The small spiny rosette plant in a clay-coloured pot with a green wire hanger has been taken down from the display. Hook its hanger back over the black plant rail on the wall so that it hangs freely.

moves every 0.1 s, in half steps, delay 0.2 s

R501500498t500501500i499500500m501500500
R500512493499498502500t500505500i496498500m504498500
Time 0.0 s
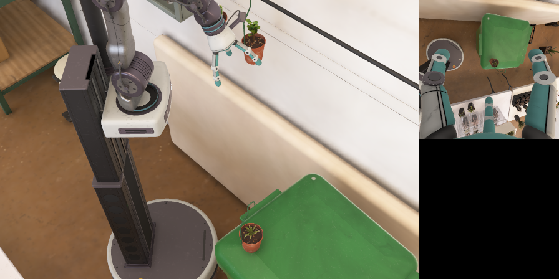C552 R500748502535593491523482404120t500431623i559534623m441534623e425697521

R499532483496494502500
R499556471492488505500t500504500i496498500m504498500
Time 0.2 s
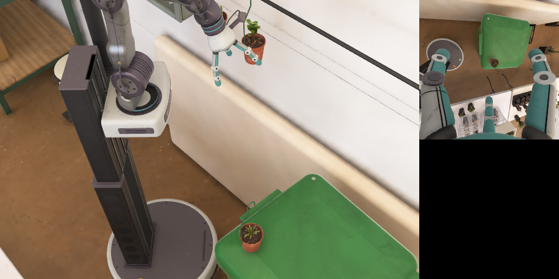C552 R500748502535593491523482404120t500432623i559534623m441534623e425697521

R498574461491484506500t500503500i497498500m503498500
R496592453490482508500t500503500i497498500m503498500
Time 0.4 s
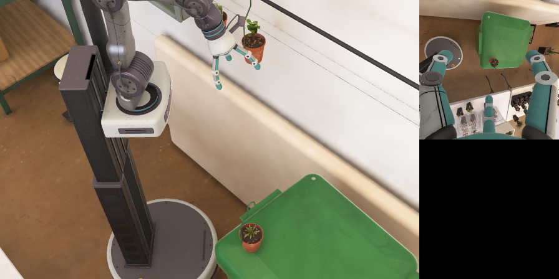C552 R500752500535593490526481405115t500436623i556532624m444532624e425697521

R496608446488478509500t500503500
R494618440488476509500t500508502i488493502m512493502
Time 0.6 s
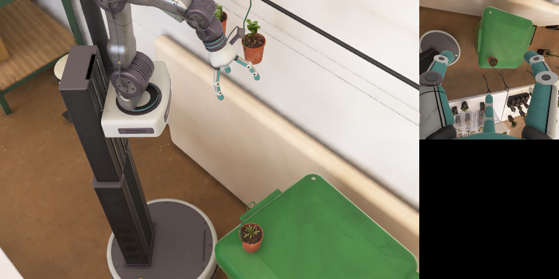C552 R500761497533594489532478408111t500438623i554531624m446531624e427697520

R493620439486474508500t500501500i499500500m501500500
R491618438486474508500t500509501i486492501m514492501
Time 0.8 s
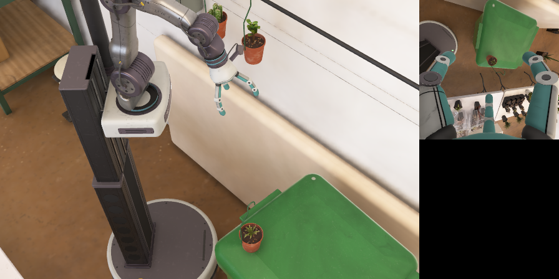C552 R499772492531594488540475412107t500440623i552530624m448530624e431697519

R491618438484474507500t500497499i505503499m495503499
R491620438485474505500t500497499
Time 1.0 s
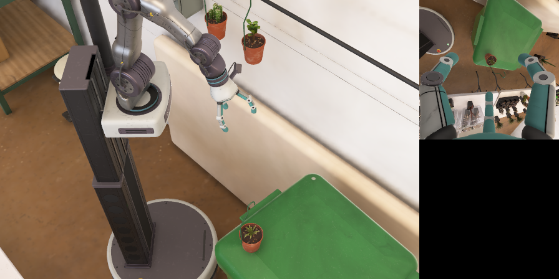C552 R499785486529595486549473417098t500443624i547527625m453527625e437698515

R491620438484472507500i508505498m492505498
R491620438483474504500
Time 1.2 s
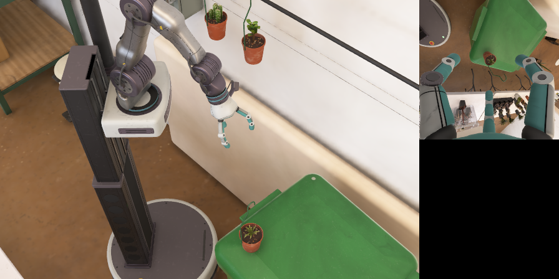C552 R498797480528595484557470423094t500444624i546526625m454526625e445701510

R493620439483478501500
R492620441480486495500
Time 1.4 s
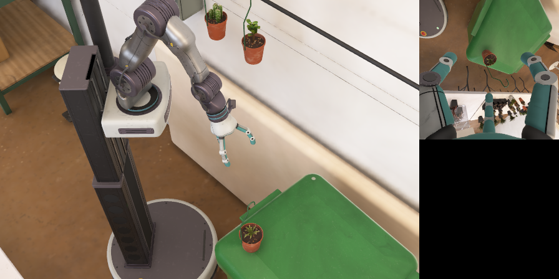C552 R497809474528594482565468431104t500441623i551529624m449529624e453705503

R492620441476494485500
R492620444475502480500
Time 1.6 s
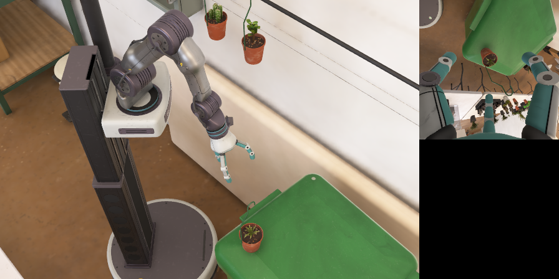C552 R497821469529593478569464438106t500441623i551530623m449530623e461712495

R493616446476508478500
R493604454480510479500
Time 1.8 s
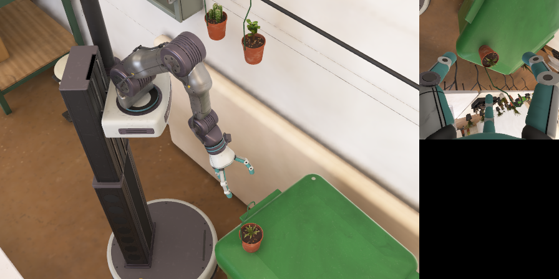C552 R496833463535589471568455442106t500441623i552530623m448530623e469722486

R493588463483510482500
R494566471487506487500
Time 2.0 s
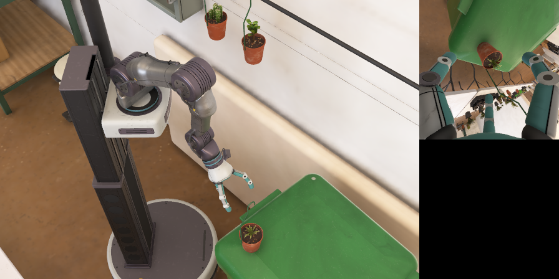C552 R496845458540584464563446444106t500441623i552530623m448530623e474736478

R498546480490504489500
R498526487
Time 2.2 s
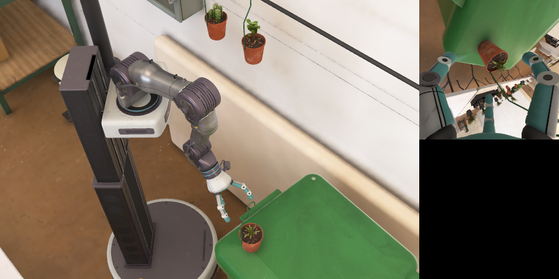C552 R495853454544580458558440445106t500441623i552530623m448530623e476748473

R499512494498502496500
hold
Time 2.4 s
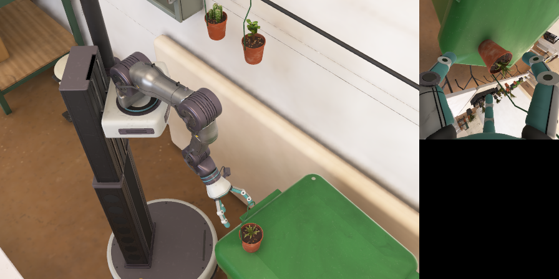C552 R495857452545577455555436446106t500441623i552530623m448530623e477756470

hold
R500500500t500501500i498499500m502499500
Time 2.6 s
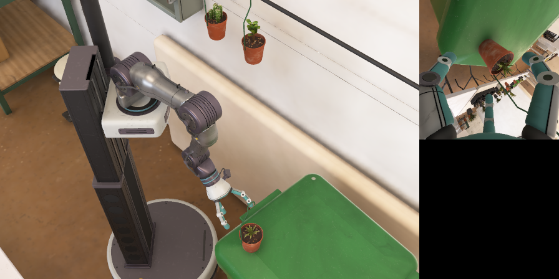C552 R495858452546576455554435446106t500441623i552530623m448530623e477758470

R504510493498500499500t500504500i495497501m505497501
R511522486496500495500t500511501i487493502m513493502
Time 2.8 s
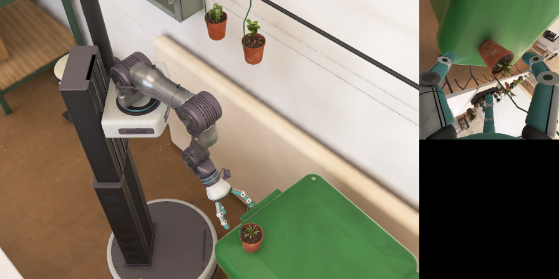C552 R495858452546576455554435446106t500441623i552530623m448530623e477758470

R519532477494502494500t500504501i495497501m505497501
R522536471494502494500t500509501i488493501m512493501
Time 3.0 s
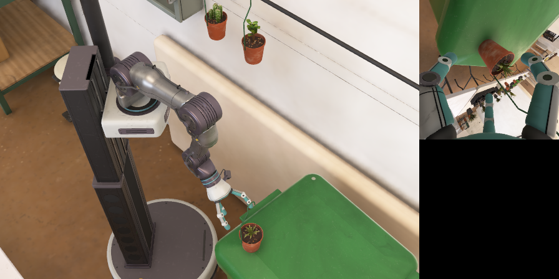C552 R496859451546576454554435447100t500443623i549528623m451528623e477759470

R525536471494500494500t500495499i506503499m494503499
R527532472496500495500
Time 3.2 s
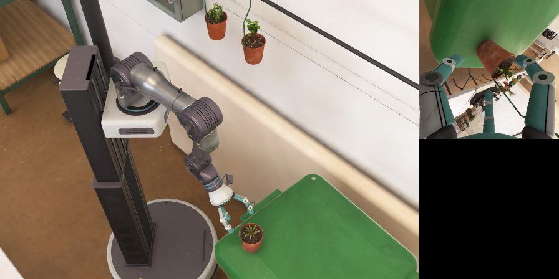C552 R498863448548574452552432448088t500448624i543525624m457525624e477763469

R525526475
R520520479498500499500t500501500i502501499m498501499
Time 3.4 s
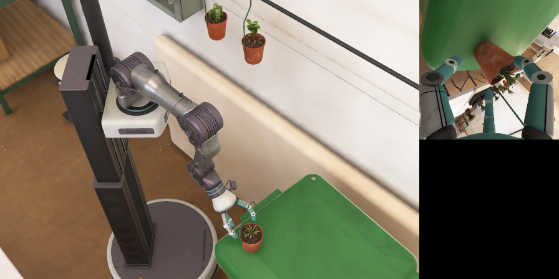C552 R501867445549572451551430449088t500448624i543525624m457525624e477768469

R515514483
R509510489
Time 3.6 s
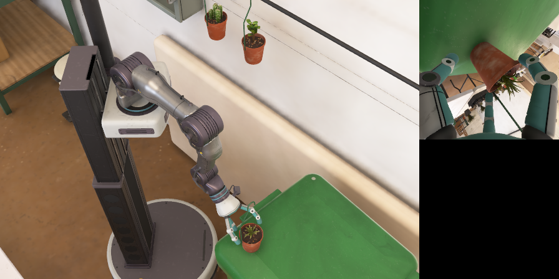C552 R503869443550571450550430449098t500444623i548528624m452528624e477771469

R506502494t500501500
R501500498
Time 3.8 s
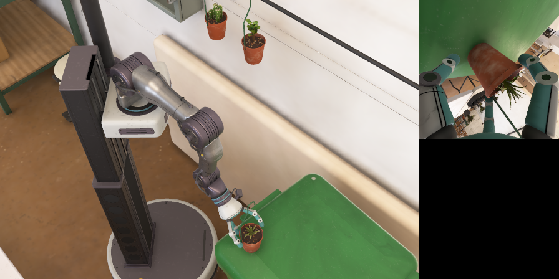C552 R505871441550571450550430450095t500446624i547527623m453527623e477772469

hold
hold
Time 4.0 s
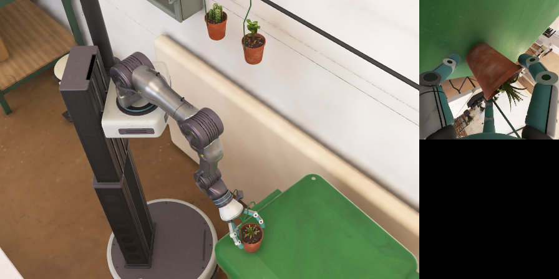C552 R505871441550571450550430450095t500447624i547527623m453527623e477773469

Rt500511500i490494500m510494500
hold
Ri490494500m510494500
Rt500505500i502501500m499501500
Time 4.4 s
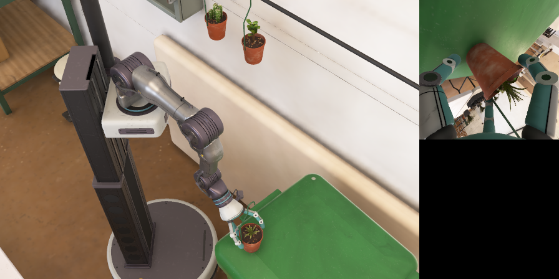C552 R505871441550571450550430450091t500449624i545526623m455526623e477773469

hold
Rt500504500
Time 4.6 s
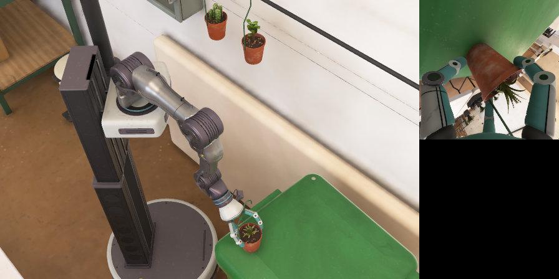C552 R505871441550571450550430450077t500457624i541523623m461523623e477773469

Rt500506500
Rt500511500
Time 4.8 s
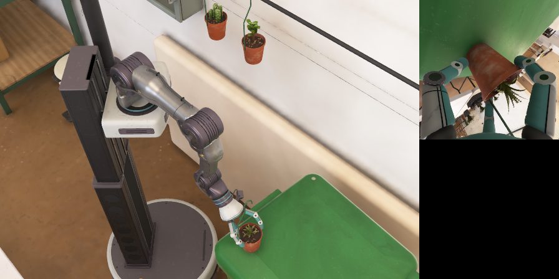C552 R505871441550571450550430450078t500459624i542524623m459523623e477773469

Rt500503499i494497500m506497500
Rt500507498i486492499m514492499
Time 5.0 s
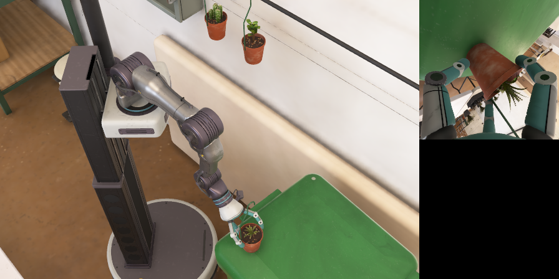C552 R505871441550571450550430450078t500461624i543525623m458524623e477773469

Rt500504500i497498500m508495500
Rt500503500i498499500m502499500
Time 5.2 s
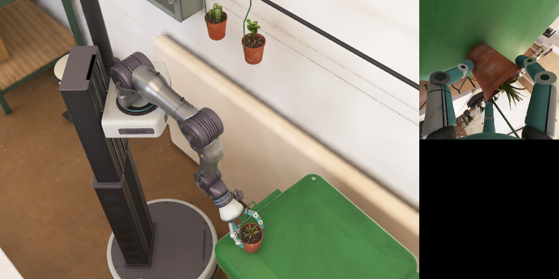C552 R505871441550571450550430450073t500467624i543525623m459524623e477773469

Rt500506499i490494500m509495499
Rt500511496i481489498m517490497
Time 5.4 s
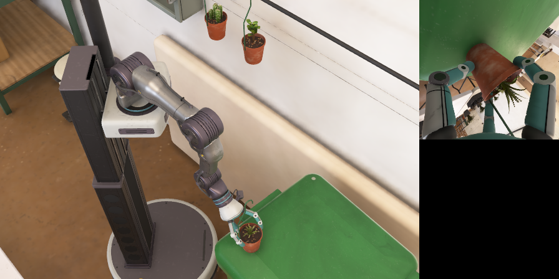C552 R505871441550571450550430450068t500469623i541524623m462522623e477773469

Rt500513496i479488497m519489496
Ri480489497
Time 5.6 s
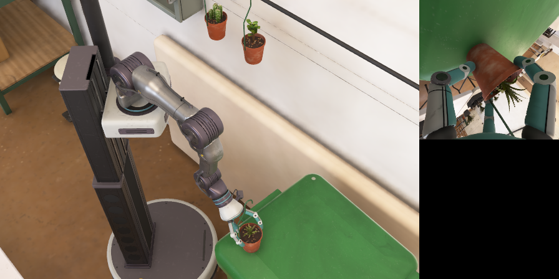C552 R505871441550571450550430450067t500470623i541523623m462522623e477773469

Rt500509498m519490497
Rm520490497
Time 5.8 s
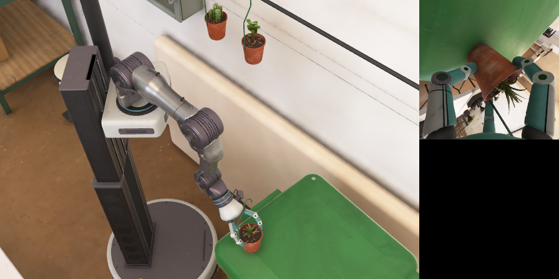C552 R505871441550571450550430450064t500472622i539523623m463522623e477773469

Ri480490497m520490497
R500492500t500509497i480490497m520490497
